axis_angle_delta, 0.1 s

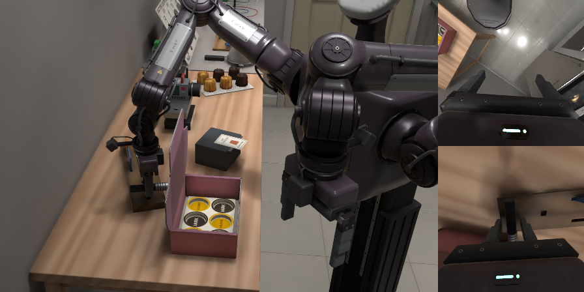R 435 -345 60, 0 0 -100, -26 -97 0, 40. L 414 282 368, 0 0 -100, 0 100 0, 110. Base. Camera 843 718 886, -44 -73 -52, -87 50 2

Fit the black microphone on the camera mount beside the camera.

right position: 0.0 -0.1 -0.2; rotation: 0.34 -0.89 -0.32 0.1
left position: 0.0 0.0 0.0; rotation: -0.94 -0.32 0.09 0.1
base: 0.0 0.0 0.0
